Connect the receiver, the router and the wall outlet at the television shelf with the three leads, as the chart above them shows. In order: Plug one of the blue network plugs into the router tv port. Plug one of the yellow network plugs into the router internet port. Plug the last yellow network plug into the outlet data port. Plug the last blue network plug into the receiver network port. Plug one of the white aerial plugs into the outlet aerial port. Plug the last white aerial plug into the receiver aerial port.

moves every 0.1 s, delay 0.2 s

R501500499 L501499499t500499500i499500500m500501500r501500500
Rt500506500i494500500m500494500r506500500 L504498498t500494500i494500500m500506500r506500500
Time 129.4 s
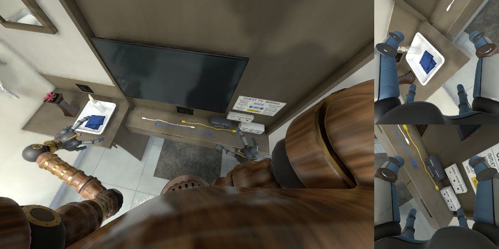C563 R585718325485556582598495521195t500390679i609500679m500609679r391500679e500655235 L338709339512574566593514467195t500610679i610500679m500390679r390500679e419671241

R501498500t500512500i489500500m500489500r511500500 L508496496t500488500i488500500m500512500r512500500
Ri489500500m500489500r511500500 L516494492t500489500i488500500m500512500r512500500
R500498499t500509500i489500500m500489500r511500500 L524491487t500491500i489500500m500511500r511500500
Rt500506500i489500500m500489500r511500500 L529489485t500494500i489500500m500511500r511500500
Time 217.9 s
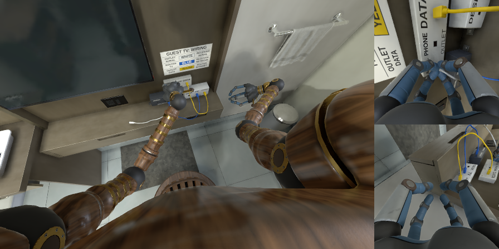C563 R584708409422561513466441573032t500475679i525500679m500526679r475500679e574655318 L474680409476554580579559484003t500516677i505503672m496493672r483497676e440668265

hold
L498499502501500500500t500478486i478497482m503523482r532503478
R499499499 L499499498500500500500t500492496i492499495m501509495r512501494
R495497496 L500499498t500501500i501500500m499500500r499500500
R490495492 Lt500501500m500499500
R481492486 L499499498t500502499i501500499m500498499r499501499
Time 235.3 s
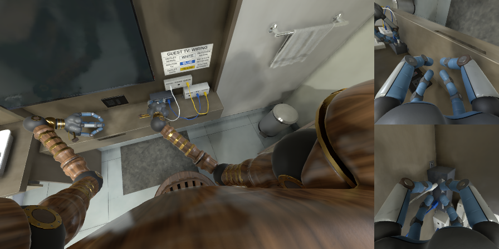C563 R452699387482554582562442552036t500471679i527499678m500527678r472501679e548673266 L362701350562570535491550414031t500526679i525500679m500475679r474500679e398661258

R504481458
R503486459
R502491469i501501500
R501495481
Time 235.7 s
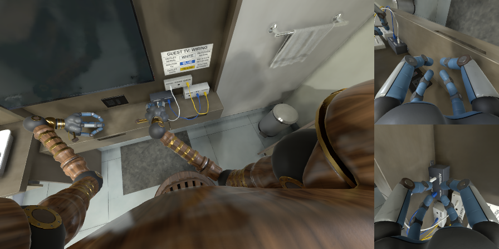C563 R453690371481554582562442552038t500471679i528499679m500528679r471501679e554674258 L362701350562570535491550414031t500526679i525500679m500475679r474500679e398661258

R501497492
R501499497
hold
hold
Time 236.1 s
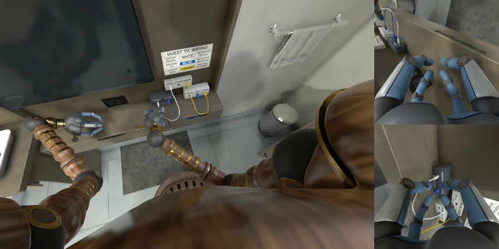C563 R454688364482554582562442552038t500471679i529500679m500529679r471501679e555674257 L362701350562570535491550414031t500526679i525500679m500475679r474500679e398661258

hold
hold
hold
hold
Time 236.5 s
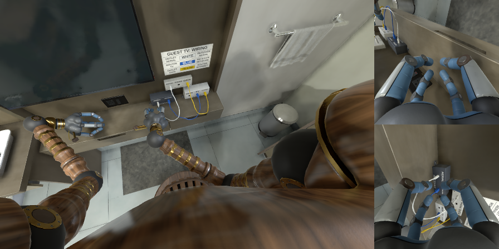C563 R453688363482554582562442552038t500471679i529500679m500529679r471501679e555674257 L362701350562570535491550414031t500526679i525500679m500475679r474500679e398661258

hold
hold
hold
hold
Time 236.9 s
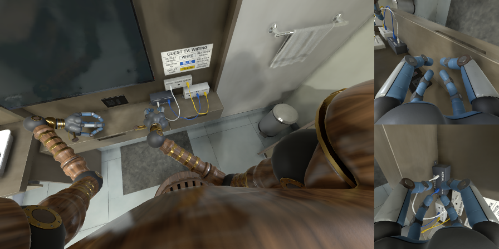C563 R453688363482554582562442552038t500471679i529500679m500529679r471501679e555674257 L362701350562570535491550414031t500526679i525500679m500475679r474500679e398661258

done
